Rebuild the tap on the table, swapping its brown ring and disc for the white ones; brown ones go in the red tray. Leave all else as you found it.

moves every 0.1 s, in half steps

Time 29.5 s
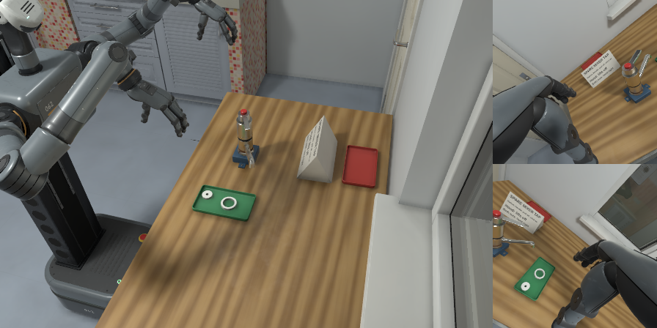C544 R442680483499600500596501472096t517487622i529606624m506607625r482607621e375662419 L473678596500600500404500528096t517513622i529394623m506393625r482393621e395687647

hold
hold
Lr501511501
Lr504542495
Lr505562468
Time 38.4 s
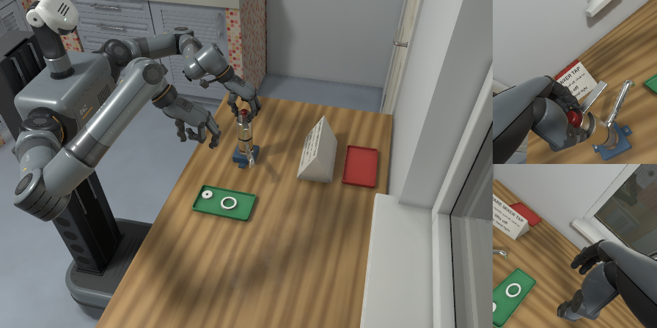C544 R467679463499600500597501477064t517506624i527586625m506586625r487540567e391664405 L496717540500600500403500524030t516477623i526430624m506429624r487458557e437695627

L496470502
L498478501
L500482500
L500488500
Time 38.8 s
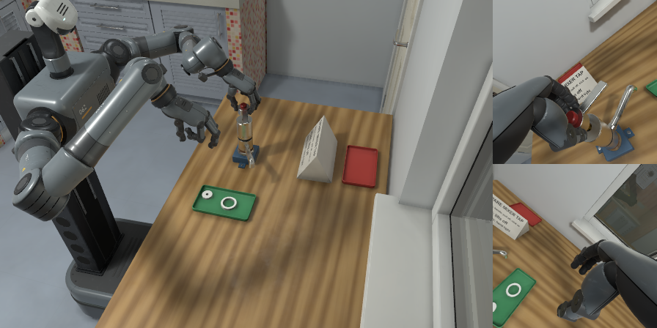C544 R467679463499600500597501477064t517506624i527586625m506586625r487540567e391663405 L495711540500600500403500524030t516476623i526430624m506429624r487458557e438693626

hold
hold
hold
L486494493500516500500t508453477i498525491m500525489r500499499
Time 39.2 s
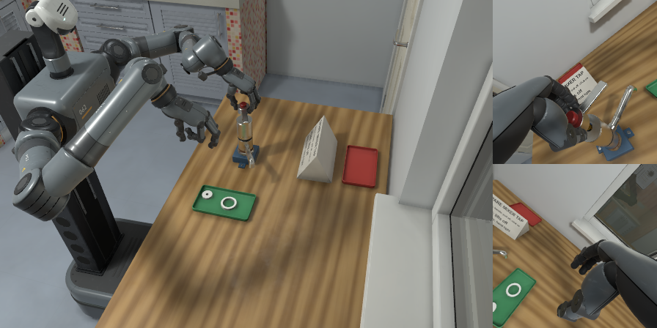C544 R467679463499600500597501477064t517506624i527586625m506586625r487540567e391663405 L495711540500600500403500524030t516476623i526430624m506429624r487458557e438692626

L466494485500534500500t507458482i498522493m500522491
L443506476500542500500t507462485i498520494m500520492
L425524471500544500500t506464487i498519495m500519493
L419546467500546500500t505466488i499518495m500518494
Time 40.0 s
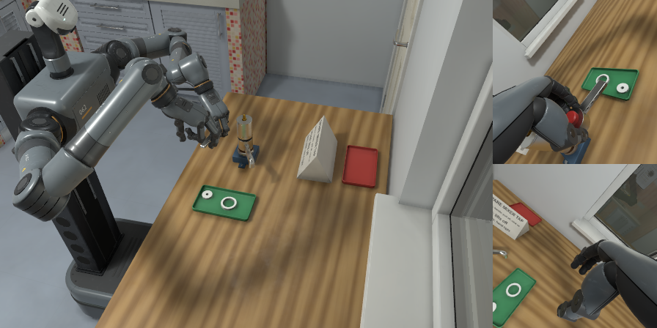C544 R467679463499600500597501477064t517506624i527586625m506586625r487540567e391663405 L470729529500600500439500579031t518477624i526429625m506430625r486457556e428700633

L481606491500548500500
L489604494499546503500t503471491m500515495
L492598497498542501500i499516496
L497584499500534500500
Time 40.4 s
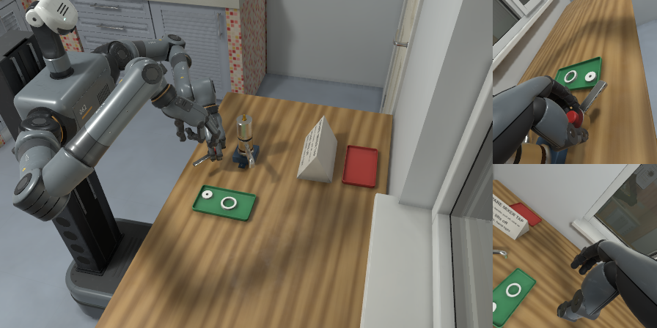C544 R467679463499600500597501477064t517506624i527586625m506586625r487540567e391663405 L467752528500600500469500595031t518477624i526429625m506430625r486457556e425706633

L498566501500526500500i499515496
L500542500500516500500
L500524500
hold
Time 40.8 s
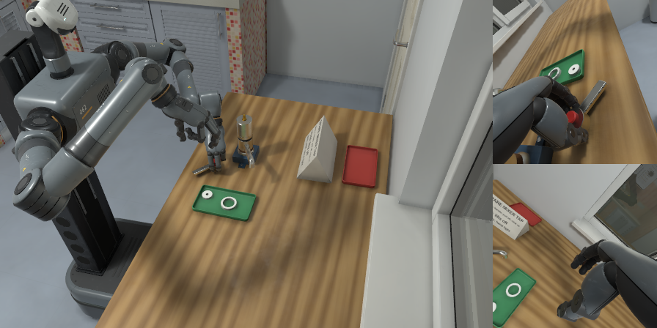C544 R467679463499600500597501477064t517506624i527586625m506586625r487540567e391663405 L467762527500600500482500598031t518477624i526429625m506430625r486457556e425709631

L498504501
hold
hold
Lt501478494i499511497m500511496
L499502503t500492499i500504499m500504499
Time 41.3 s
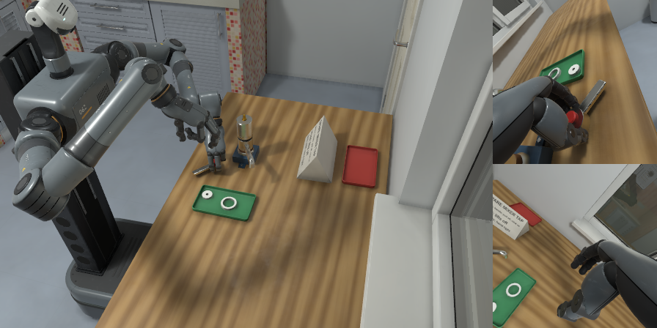C544 R467679463499600500597501477064t517506624i527586625m506586625r487540567e391663405 L467762527500600500482500598031t518477624i526429625m506430625r486457556e425710631

Lt500501500i500499500m500499500
Lt501501500i500499500m500499500
L498500501t501501500i500498500m500498500
L500494500t500501500i500498500m500498500
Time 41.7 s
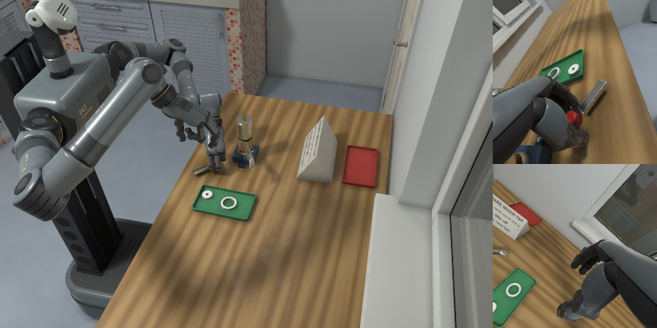C544 R467679463499600500597501477064t517506624i527586625m506586625r487540567e391663405 L467762527500600500482500598036t518480624i526427625m506428625r486457556e425710631

R500500500 L500480500t500506500i501495500m500495500r500501502
L500462500t499510499i501490500m500490500r500501505
L500440500t499510500i501490500m500490500r500501505
L503418501r500501505
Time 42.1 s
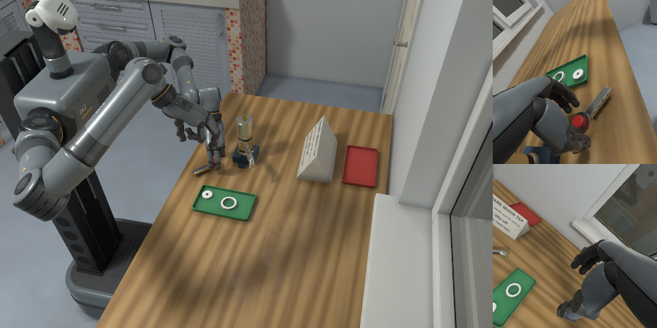C544 R467679463499600500597501477064t517506624i527586625m506586625r487540567e391663405 L467755527500600500482500598054t517489624i527418625m506418625r487458561e426706632

L511404506t500502500r500501505e517448508
L522398510r500501504
L536398516500502500500r500501503
L548404522
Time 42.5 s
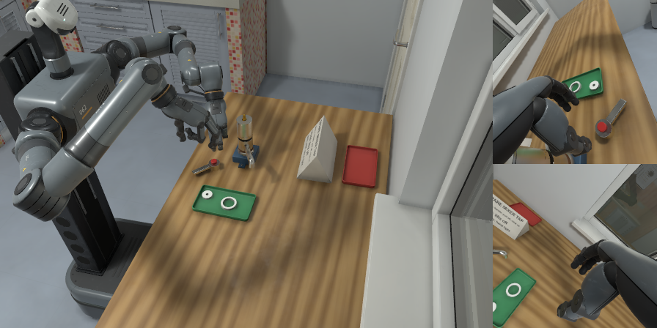C544 R467679463499600500597501477064t517506624i527586625m506586625r487540567e391664405 L472733530500600500482500598058t517491624i527415625m506416625r487460566e430696633

L560412525
L567420526
L568428528500502500500
L566438529
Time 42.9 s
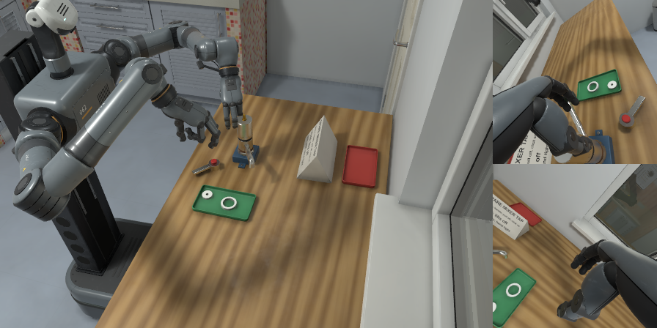C544 R467679463499600500597501477064t517506624i527586625m506586625r487540567e391664405 L485715536500600500483500599058t517491624i527415625m506416625r487460566e434690630

L557462524
L546488518
L527526512
L511552504
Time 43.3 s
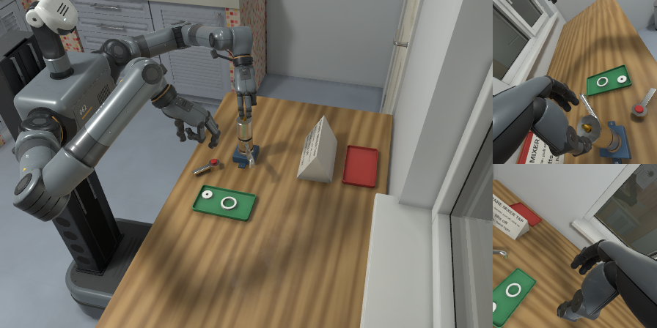C544 R467679463499600500597501477064t517506624i527586625m506586625r487540567e391664405 L495711540500600500483500599058t517491624i527415625m506416625r487460566e437690628

L501560502
L498554501
L498540501
L500526500
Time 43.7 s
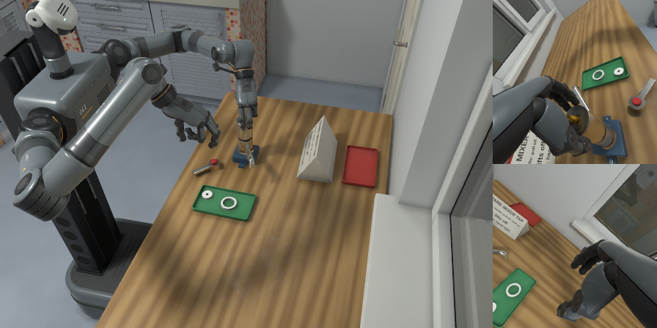C544 R467679463499600500597501477064t517506624i527586625m506586625r487540567e391664405 L495724540500600500483500599058t517491624i527415625m506416625r487460566e435694628

L499512498
hold
L500500500
hold
Lt500497500i500503500m500503500
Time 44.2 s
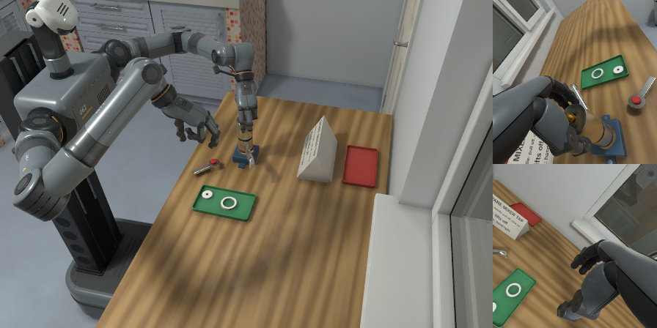C544 R467679463499600500597501477064t517506624i527586625m506586625r487540567e391664405 L495726540500600500483500599058t517491624i527415625m506416625r487460566e435695628

L502502499t500495500i500505500m500505500
L502504499t500495500i500505500m500505500
Lt500496500i500505500m500505500
Lt500501500i500505500m500505500
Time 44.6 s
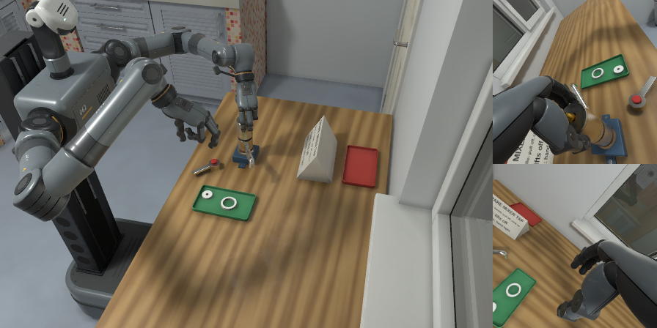C544 R467679463499600500597501477064t517506624i527586625m506586625r487540567e391664405 L496726540500600500483500599049t517487624i526421625m506422625r487460566e435695628

Lt500501500i500501500m500501500
L500498500t500490499i500503500m500503499r500500499
L500484500t501480497i500506499m500507498r500500497
L500468500t502474496i499511499m500511497
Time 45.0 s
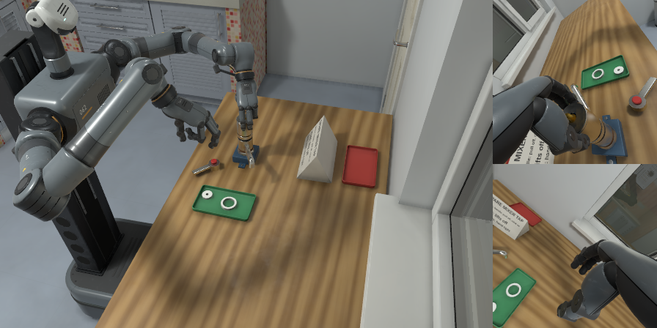C544 R467679463499600500597501477064t517506624i527586625m506586625r487540567e391664405 L496725540500600500483500599047t517486623i526422625m506422625r487460565e435695628

L500452500t502477496i499511498r500500497
L500440500t502475496i499513498m500513497r500500497
L500436500r500500497e509474496
L500436500t502476495r500500497e509472496
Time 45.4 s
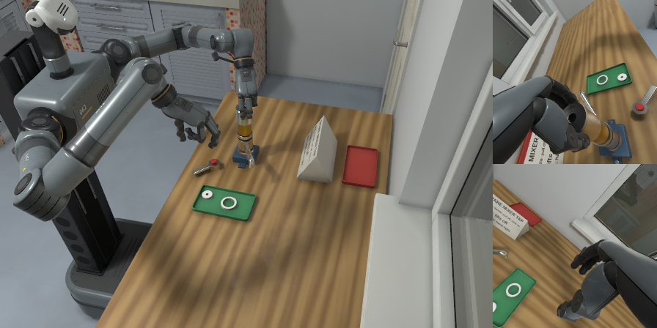C544 R467679463499600500597501477064t517506624i527586625m506586625r487540567e391663405 L496711540500600500483500599046t517485624i526422625m506423625r487460561e437690627

L502438499500502500500e515474489
L508446498r500499497
L531468495500502500500
L556492492500502500500
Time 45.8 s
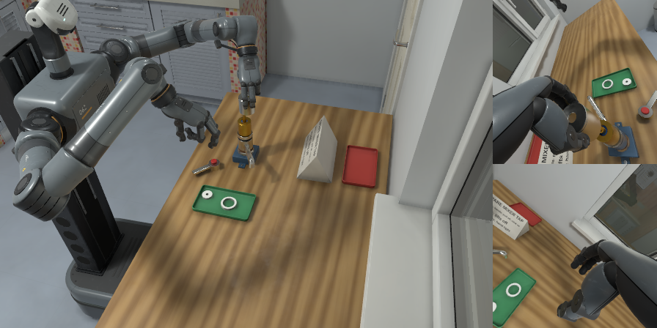C544 R467679463499600500597501477064t517506624i527586625m506586625r487540567e391664405 L500702539500600500485500599046t517485624i526422625m506423625r487459558e441686624

L576518489500502500500r500499499
L586538486500504500500
L580558487
L568574490499502498500
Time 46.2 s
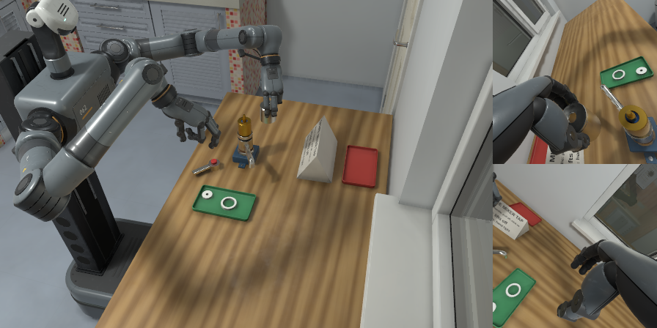C544 R467679463499600500597501477064t517506624i527586625m506586625r487540567e391664405 L518712537499600500487500599046t517485623i526422625m506423625r487458557e449689612

L552590493499504498500
L540598495
L528604498501502497500e502532481
L519604498499502498500e500532485
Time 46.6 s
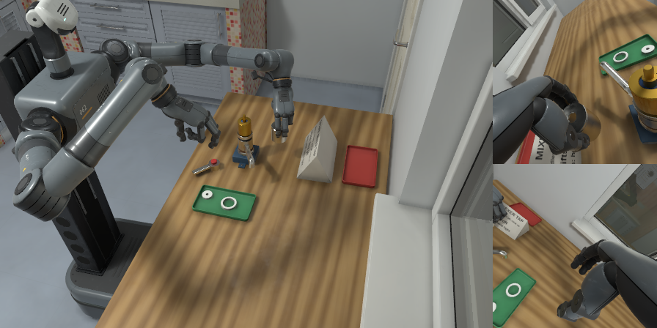C544 R467679463499600500597501477064t517506624i527586625m506586625r487540567e391664405 L525733536500600500489500599046t517485623i526422625m506423625r487458557e451696606

L511598499499502498500
L506594499500504500500
L504574500
L500558500
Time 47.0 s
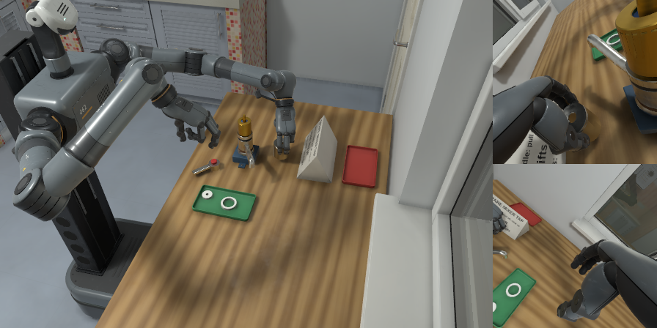C544 R467679463499600500597501477064t517506624i527586625m506586625r487540567e391663405 L527750536499600500491500600046t517485623i526422625m506423625r487458557e450703602

L499538498
L498522501
hold
hold
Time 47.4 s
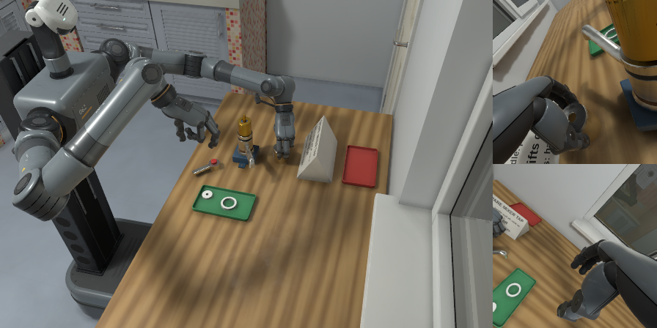C544 R467679463499600500597501477064t517506624i527586625m506586625r487540567e391663405 L527755536500600500491500600046t517485623i526422625m506423625r487458557e450706601

L500504500
hold
Lt502481497i499510499m500510498r500499500
L500502500t501494500i500503500m500503500
L500500500t500501500i500499500m500499500r500501500
Lt500501500i500499500m500499500r500501500
Lt500501500i500498500m500498500
L500498500t500502500i500498500m500498500
L500494500t500505500i500495500m500494500r500500502
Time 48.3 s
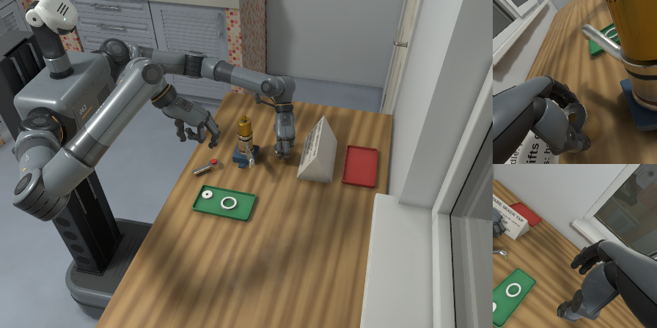C544 R467679463499600500597501477064t517506624i527586625m506586625r487540567e391663405 L527756536500600500491500600051t517488624i527420625m506421625r487458557e450706601

L500478500t500504500m500495500r500501505
L498460501500502500500t500502500i500498500r500502506
L494436501500510500500r500501506
L487416501500518500500t500499500r500500504
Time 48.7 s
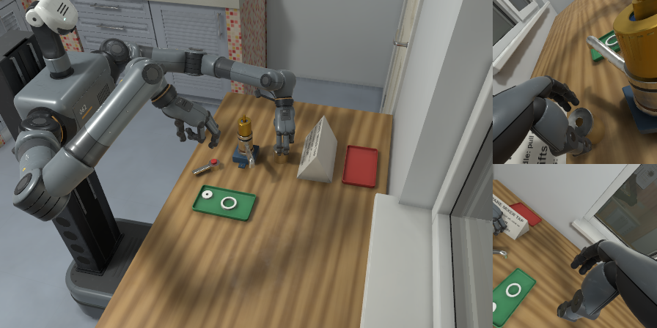C544 R467679463499600500597501477064t517506624i527586625m506586625r487540567e391663405 L526747536500600500494500600059t517491624i527416625m506415625r487460563e450703602

L469404505500530500500r500500503e510456511
L451402508502542499500
L434406511500548500500
L425412510500552500500
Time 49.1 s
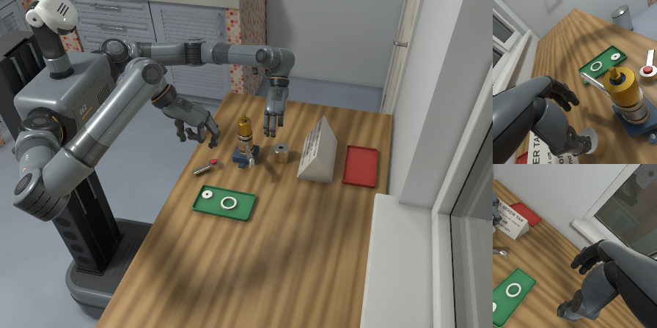C544 R467679463499600500597501477064t517506624i527586625m506586625r487540567e391664405 L517727537501600500522500597058t517491624i527416625m506415625r487460566e451695605

L422420512501554502500
L424428511501554502500
L432446510501550502500
L442472507501546502500e501476506
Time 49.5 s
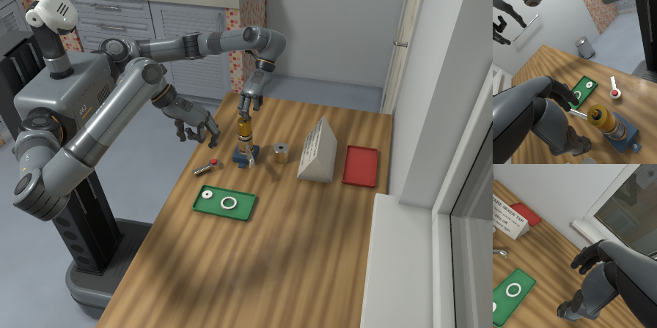C544 R467679463499600500597501477064t517506624i527586625m506586625r487540567e391664405 L501711539501600500558500582058t517491624i527416625m506415625r487460566e451690608

L464512503501536502500e499482507
L484544503501524502500e500504500
L494566501501512502500m500501500e497524499
L500570500501504502500e493528503
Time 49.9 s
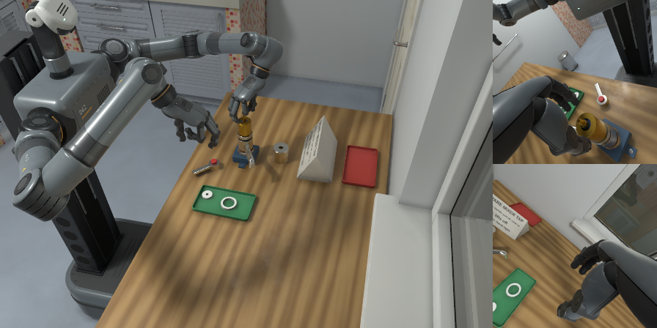C544 R467679463499600500597501477064t517506624i527586625m506586625r487540567e391663405 L496719540501600500572499569058t517491624i527416625m506416625r487460566e451690609

L500554500
L500532500
L498514501
hold
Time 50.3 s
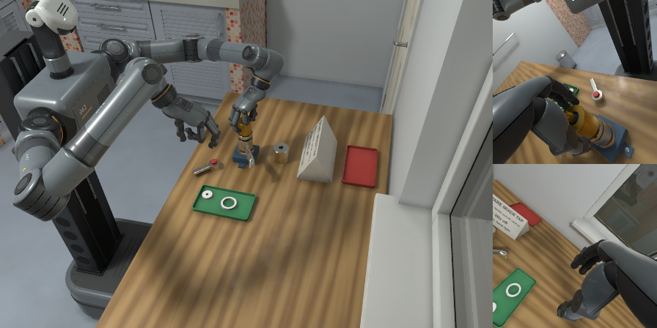C544 R467679463499600500597501477064t517506624i527586625m506586625r487540567e391663405 L496727540500600500572500569058t517491624i527416625m506416625r487460566e450694609

L500500500
hold
Lt500497500i500502500m500503500
L499500498500494500500t500492500i499508500m500509500
L499500498500488500500t500488500i499512500m500513500
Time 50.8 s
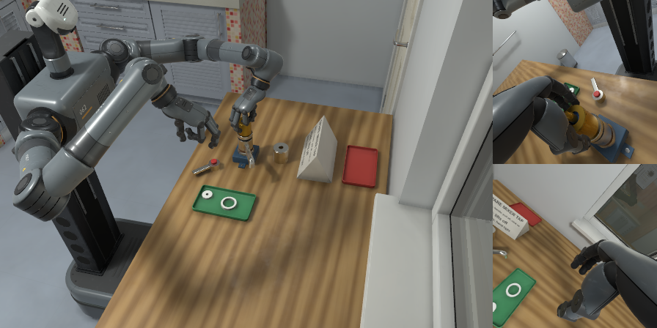C544 R467679463499600500597501477064t517506624i527586625m506586625r487540567e391663405 L496727540500600500570500571047t517485624i526421625m506422625r487460566e450694609

L498498501500486500500t500489500i499512500m500513500
L498498501498486501500t500498500i499513500
L500500500500486500500t501492499i500505499m500505498
L501500502500484500500t504470492i499513496m500513494r500499498
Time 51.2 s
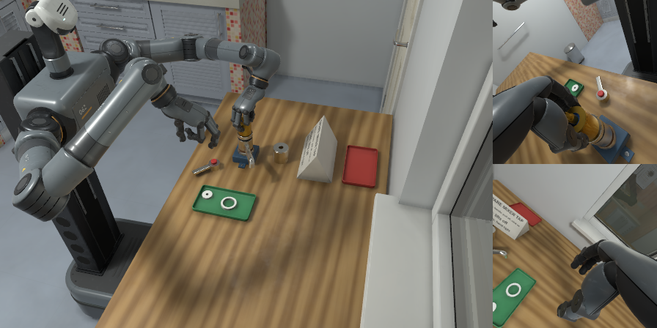C544 R467679463499600500597501477064t517506624i527586625m506586625r487540567e391664405 L496727539500600500563500578038t515483624i526428625m506429625r487460566e448694612

L502500504500470500500t507452481i498521493m500521490r500500497
L501500502500452500500t509449477i498525491m500523489r500500497
L500498500500428500500t511448476i498529490m500527488r500500497
L500498500499408498500r500500497e451482569
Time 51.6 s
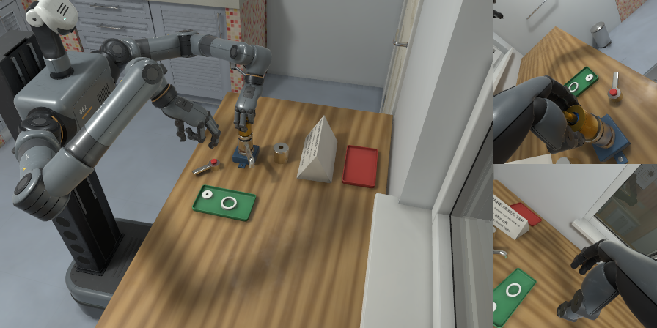C544 R467679463499600500597501477064t517506624i527586625m506586625r487540567e391664405 L496727540500600501525499597034t510480623i526428625m506429625r487460562e443694620

L500498500499400498500t515449475r500500497
L499500503500398500500r500500497
L498500501500398500500
L496500500498406501500t511449475r500499498
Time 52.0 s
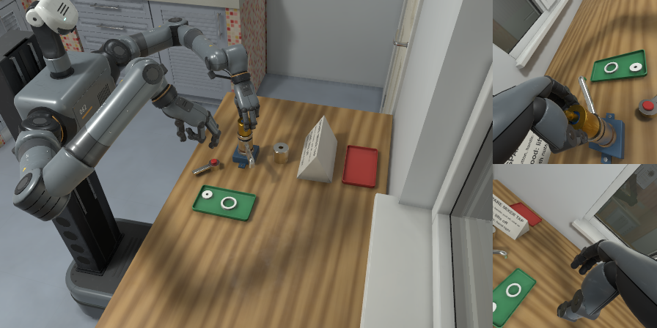C544 R467679463499600500597501477064t517506624i527586625m506586625r487540567e391663405 L496727540500600501452499588035t516480623i526427625m506430625r487460559e433688632

L495500498497440499500
Lt510450476m500525489r500499498
Lt510451477i498529490r500499499
hold
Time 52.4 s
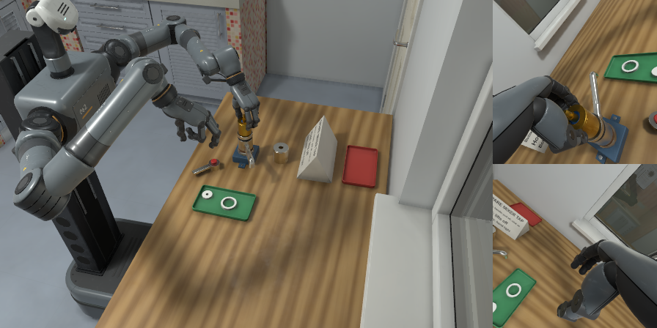C544 R467679463499600500597501477064t517506624i527586625m506586625r487540567e391663405 L496727540500600500438500578035t516480624i526427625m506430625r487458557e430687634

L496498491t507462487i498522494m500519493
L491496462500510500500t502486498i499508499m500507498
L492492431500520500500t499500500i500499500m500499500
L503490421498526501500t502497499i500495500m500497500
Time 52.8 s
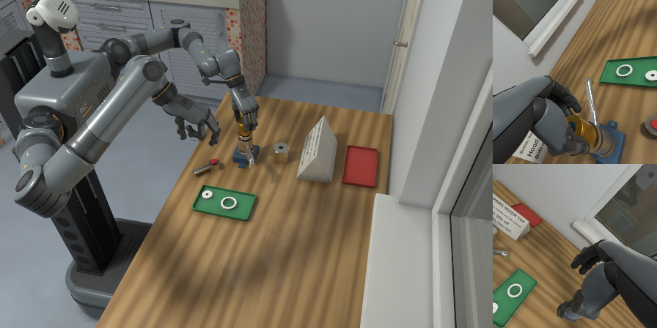C544 R467678465499600499597501477064t517506624i527586625m506586625r487540567e391663405 L495726534500600500445500583048t515495624i526430625m506432624r487458557e434689630

R499502487 L526492433500526500500t503490500i501492501m500494501
L544496462499524498500t498487499i500495500m500496500
L550500499502526499500t493495499i501494500m500494500r500501502
R507502510 L535504532500526500500t494505499i501491500m500490500r500501505
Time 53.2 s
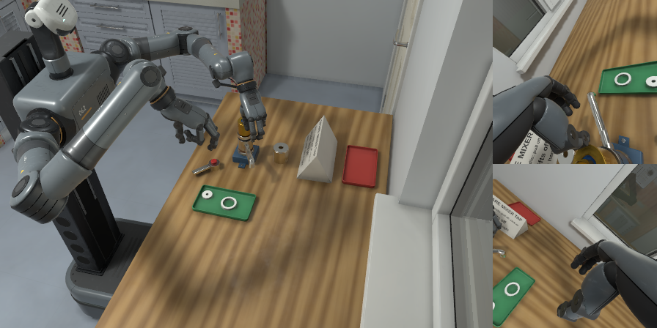C544 R467679462499600500597501476064t517506624i527586625m506586625r487540567e390663405 L503725526500600500461500592041t518481623i526421625m506425625r487459558e443692621

R501498513 L513502551500524500500t495509500i501494500m500492500r500502506
R499496507 L486504555502524499500t497512501i500498500r500501506
L461504545500524500500t501517501i500501500r500500504
L444504517501524502500t505515501i500502500r500500503
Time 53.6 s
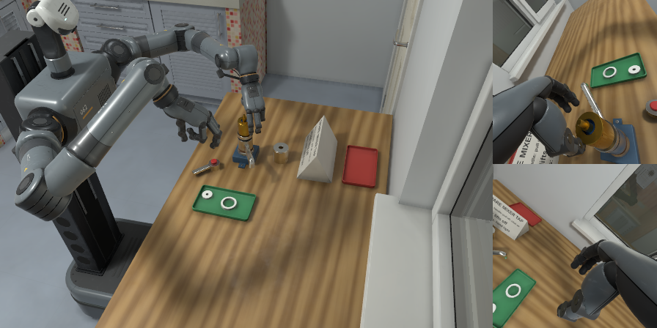C544 R468679464499600500597501477064t517506624i527586625m506586625r487540567e391663405 L500725536500600500476500597057t509492623i527418625m506418625r487460565e439691626

R494498501 L439500488501526502500t509507501
R495500494 L455498461500526500500t509500501e512498488
L476500449500524500500t507495501e526504470
R501502493 L502500448500526500500t503490501
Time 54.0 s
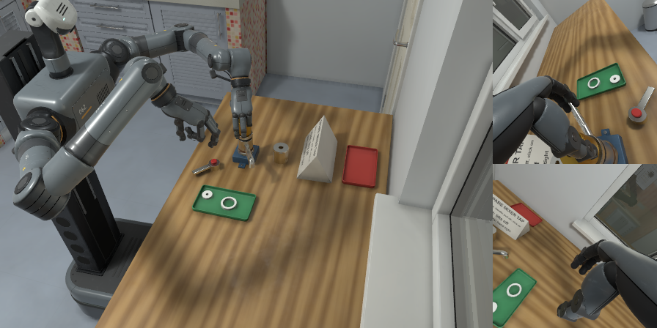C544 R467678464499600500597501477064t517506624i527586625m506586625r487540567e391664405 L491725531500600500491500600067t521502623i527419625m506418625r487460566e439691625

L525500460500526500500t498486501
R503502497 L541500483500526500500t492484500
L546502509499528498500t486487500
R508502503 L535504537500528500500t486498499
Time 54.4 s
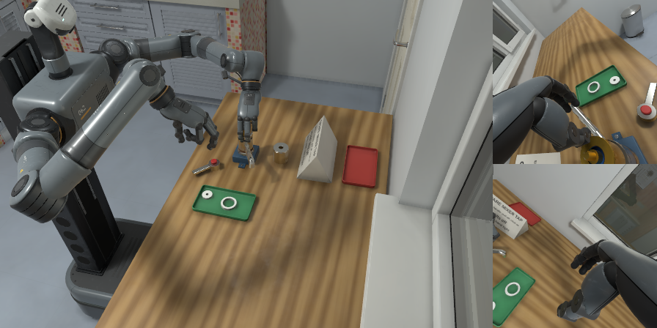C544 R466679462499600500597501477064t517506624i527586625m506586625r487540567e390663405 L497724525500600500508500600043t523478623i527419625m506418625r487460566e446693616

L510506555500526500500t490506500
R501498511 L480504558502526499500t495511500
L455504545503526501500t501516501
L440504519501524502500t509514502
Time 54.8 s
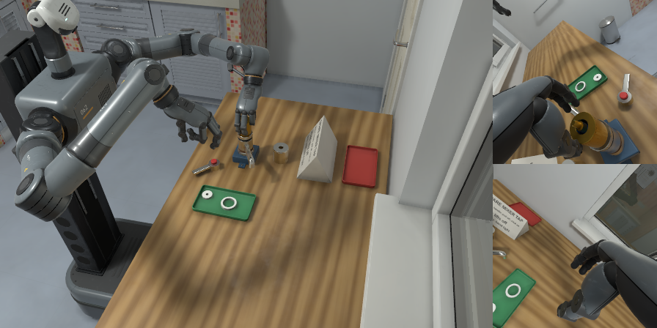C544 R468679463499600500597501477064t517506624i527586625m506586625r487540567e391664405 L495725536501600500528500596058t504493622i527419625m506418625r487460566e444692619

L438500489499524503500t514504502
L454498462501526502500t513495502
R496500491 L478498444500526500500t508490501
R499502489 L509500447500526500500t501486500
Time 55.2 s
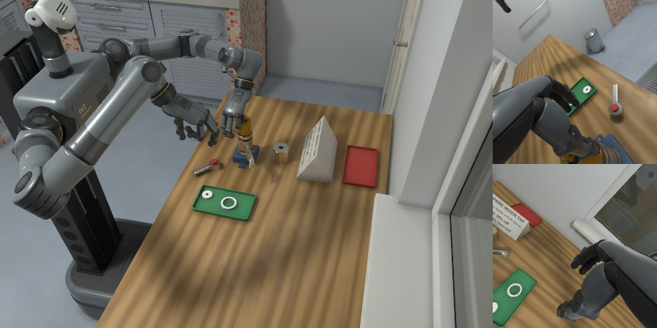C544 R466678464499600500597501477064t517506624i527586625m506586625r487540567e391663405 L486725530500600500543500590063t529498623i527419625m506418625r487460566e444694618

R502502490 L532500465500528500500t496485500
L546500490497530499500t489489500
R508504498 L550504517500528500500t488501500
R508502507 L551506525500526500500t489508501
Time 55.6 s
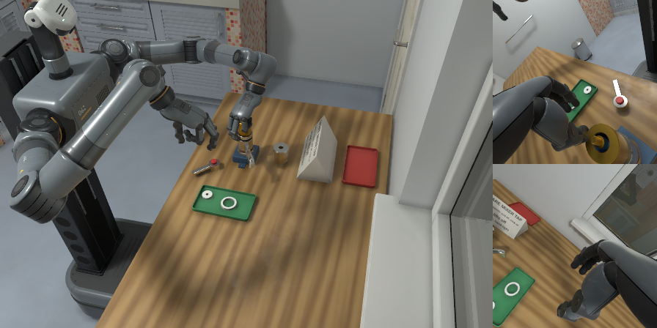C544 R466679461499600500597501476064t517506624i527586625m506586625r487540567e390663405 L495724527500600500559499581040t519475622i527419625m506418625r487460566e451694607

L547506525500526500500t491513501
R502498510 L512506550498526501500t495511501e503488501
L477506570500524500500t500505500e481494544
L474504554t503502500
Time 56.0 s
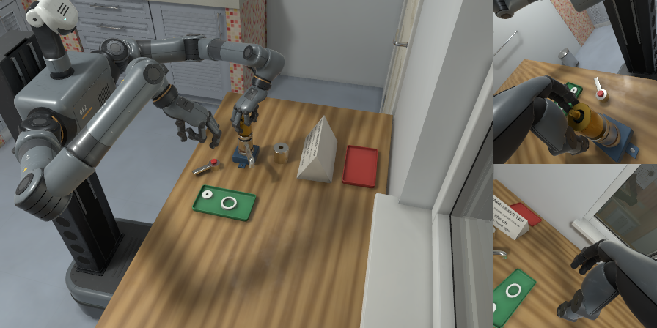C544 R467679463499600500597501477064t517506624i527586625m506586625r487540567e391663405 L496726539500600500571500570053t515488623i527419625m506418625r487460566e451692608

R496498500 L489502518500506500500
R498500496 L499502498
hold
L496498495
